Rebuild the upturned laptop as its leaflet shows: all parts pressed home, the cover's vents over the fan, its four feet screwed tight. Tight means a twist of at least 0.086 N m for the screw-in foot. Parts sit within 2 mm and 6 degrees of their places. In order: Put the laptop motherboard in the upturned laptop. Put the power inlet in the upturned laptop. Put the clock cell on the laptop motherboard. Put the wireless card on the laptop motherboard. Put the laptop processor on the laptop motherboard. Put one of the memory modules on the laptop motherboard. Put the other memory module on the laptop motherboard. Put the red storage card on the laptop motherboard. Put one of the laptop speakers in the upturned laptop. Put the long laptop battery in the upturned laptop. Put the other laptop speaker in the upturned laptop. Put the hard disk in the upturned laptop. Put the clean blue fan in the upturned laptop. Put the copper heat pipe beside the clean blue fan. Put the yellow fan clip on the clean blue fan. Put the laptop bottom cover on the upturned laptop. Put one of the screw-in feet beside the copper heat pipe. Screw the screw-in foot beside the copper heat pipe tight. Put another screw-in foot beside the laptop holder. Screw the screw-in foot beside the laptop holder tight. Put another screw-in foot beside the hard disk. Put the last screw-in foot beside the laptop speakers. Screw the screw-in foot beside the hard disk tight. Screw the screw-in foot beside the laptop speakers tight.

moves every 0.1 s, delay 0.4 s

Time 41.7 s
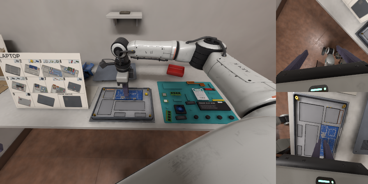C547 R486604344499600501502499600023e557537328 L397571253500600500566500575128e371529187 E476547

R559500496
R560502496
R557504496
R545512496
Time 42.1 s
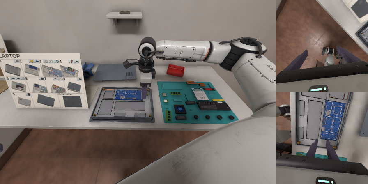C547 R512604342499600501502499600036e582536324 L397571253500600500566500575128e371529187 E476547

R531518498
R516514499
R505505500
hold
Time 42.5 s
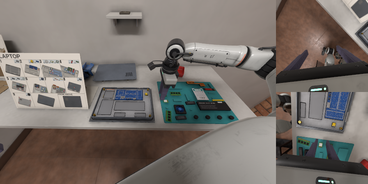C547 R537605340499600501502499600036e605536312 L397572253500600500566500575128e371529187 E476547

hold
hold
hold
hold
R500507500
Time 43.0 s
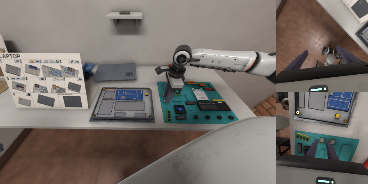C547 R543610340500600500501500600036e611538307 L397572253500600500566500575128e371529187 E476547

R500514500
R500514499
R500509500
R500504500
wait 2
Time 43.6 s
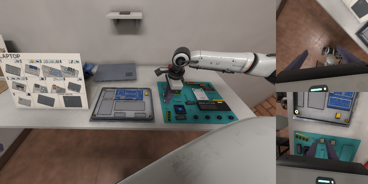C547 R543613340500600500502500600036e610538307 L397572253500600500566500575128e371529187 E476547

R500500500500499500483
hold
hold
hold
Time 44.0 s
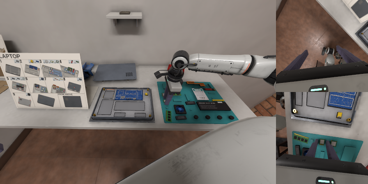C547 R543615340500600500502500600036e610539307 L397572253500600500566500575128e371529187 E476547

hold
hold
R500494500500500500497
R497487500
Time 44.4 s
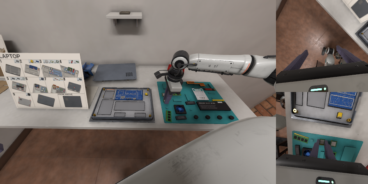C547 R543615340500600500501500600022e610539307 L397572253500600500566500575128e371529187 E476547

R485478501
R470474502
R453482504e463492529
R440493504
R434498505
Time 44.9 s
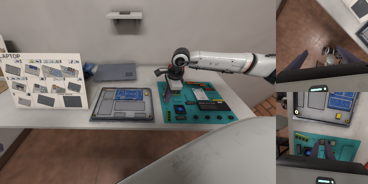C547 R542611340500600500501500600022e610538308 L397572253500600500566500575128e371529187 E476547

R433500505500501500500
R434500505
R434500504
R434501505
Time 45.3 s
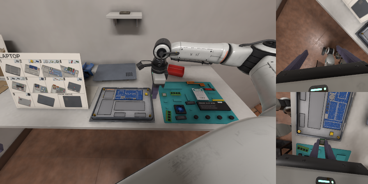C547 R520605341500600500501500600022e595536319 L397571253500600500566500575128e371529187 E476547

R436503505
R447508504
R462514503
R481515503
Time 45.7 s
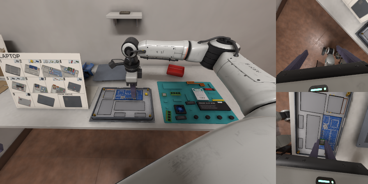C547 R490605343501600499502501600022e567536328 L397571253500600500566500575128e371529187 E476547

R494512502
R500506501
hold
hold
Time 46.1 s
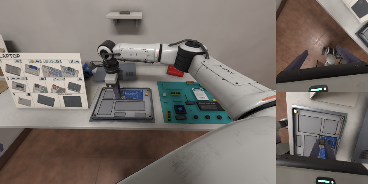C547 R470609344501600499502501600022e543538327 L397571253500600500566500575128e371529187 E476547

hold
hold
hold
hold
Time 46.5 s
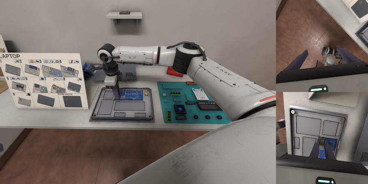C547 R470611345500600500502500600022e542540327 L397571253500600500566500575128e371529187 E476547

R500501501
hold
R500503500
R500503500
R500503500
R500502500
R500502500
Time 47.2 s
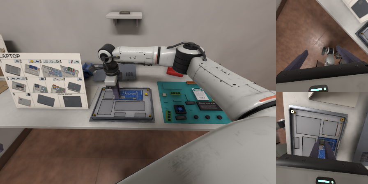C547 R470611345500600500502500600022e542540327 L397571253500600500566500575128e371529187 E476547

hold
hold
R500500500500500500504
hold
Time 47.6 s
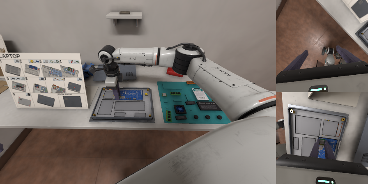C547 R470612345500600500502500600022e542541327 L397571253500600500566500575128e371529187 E476547

hold
R500497500
R500494500
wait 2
R500500500
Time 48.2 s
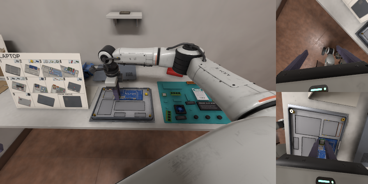C547 R470612345500600500502500600026e542541327 L397571253500600500566500575128e371529187 E476547

hold
R500500500500500500475
hold
hold
hold
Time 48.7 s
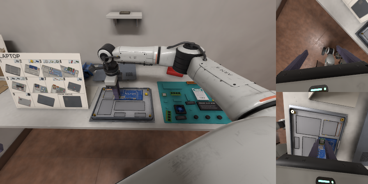C547 R470611345500600500502500600026e542540327 L397571253500600500566500575128e371529187 E476547

hold
R500503500
R500506500
R500507500
R500508500
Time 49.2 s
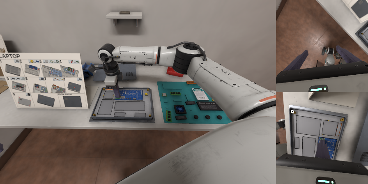C547 R470611345500600500502500600000e542540327 L397571253500600500566500575128e371529187 E476547

hold
hold
R500496499
R500487499
